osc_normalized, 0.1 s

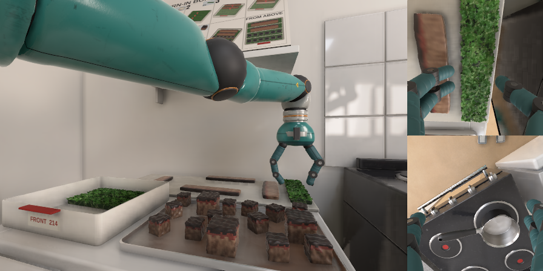R 389 -204 1169, 0 0 -100, 0 100 0, 126, tips 0 -75 146, 12 74 147, -12 74 147. L 698 275 894, 0 0 -100, 46 -89 0, 53, tips 0 35 145, 12 -35 147, -12 -34 147. Base. Head 46 0. Camera 161 65 1007, 70 72 0, 72 -70 0

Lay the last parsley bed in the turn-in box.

[0.000, 0.000, 0.000, 0.000, 0.000, 0.000, -1.00, 0.000, 0.000, 0.000, 0.000, 0.000, 0.000, 0.000, 0.000, 0.000, 0.001, -0.003, -0.040, 0.000, 0.000, 0.000, 0.17, 0.000, 0.000, 0.000, 0.000, 0.000, 0.000, 0.000, 0.000, 0.000, 0.000, 0.000, 0.000, 0.000, 0.000]
